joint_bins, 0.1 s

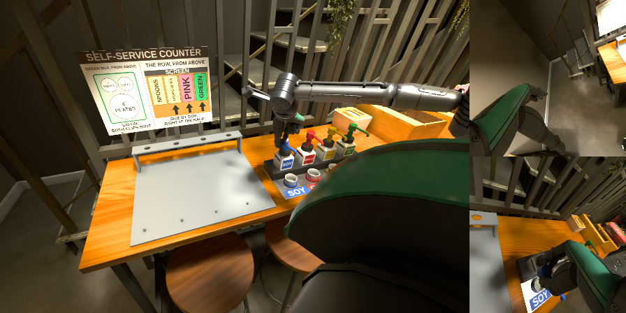R joints 52 104 -57 115 58 -81 94, 357 -561 178, 2 0 -100, 27 -96 0, 20, tips 15 28 124, 24 63 126, 5 63 125, -10 43 56, -22 42 51. L joints 23 118 24 99 117 -92 19, 325 375 537, 0 0 -100, -100 0 0, 96, tips 15 12 123, 21 -106 124, 4 -106 125, -13 -107 122, -28 -104 102. Torso joints 400. Base. Head -45 36. Camera 67 -62 524, 57 -57 -59, -71 -71 1

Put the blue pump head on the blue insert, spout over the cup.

128 122 131 117 128 119 131 13 128 128 128 128 128 128 128 128 128 128 128 128 128 128 128 128 128 128 128 128 128 128 255 128 128 128 128 128 128 128 128 128 128 128 128 128 128 128 128 128 128 128 128 128
